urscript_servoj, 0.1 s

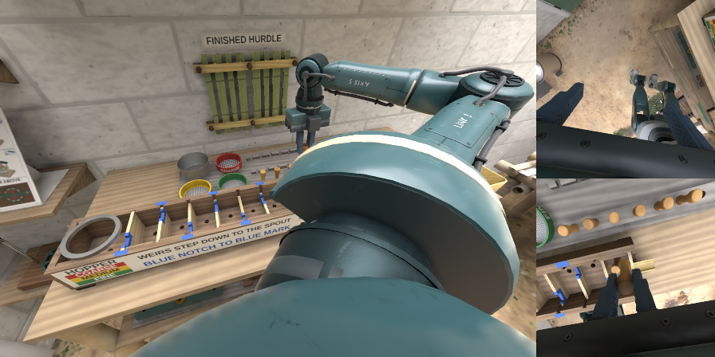R joints 75 116 -72 113 -83 93 41, 232 -549 221, -3 -2 -100, -67 -74 3, 20. L joints 154 58 -115 99 -53 115 -138, 347 316 466, 0 0 -100, 0 -100 0, 110. Torso joints 447. Base. Head -59 42. Camera 72 -72 542, 38 -64 -67, -86 -51 0
servoj([1.3035, 2.0174, -1.2528, 1.9693, -1.4568, 1.6235, 0.7125]) # right
rq_move(209) # right
servoj([2.6832, 1.0151, -2.0122, 1.7359, -0.9290, 1.9985, -2.4073]) # left
rq_move(0) # left
set_torso([0.447])
set_base([0.000, 0.000, 0.0000])
set_head([-1.0310, 0.7329])

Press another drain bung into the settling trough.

servoj([1.2855, 1.9241, -1.2172, 2.0987, -1.4504, 1.6258, 0.9374]) # right
rq_move(255) # right
servoj([2.6825, 1.0165, -2.0125, 1.7378, -0.9297, 1.9967, -2.4069]) # left
set_base([0.000, 0.000, 0.0001])
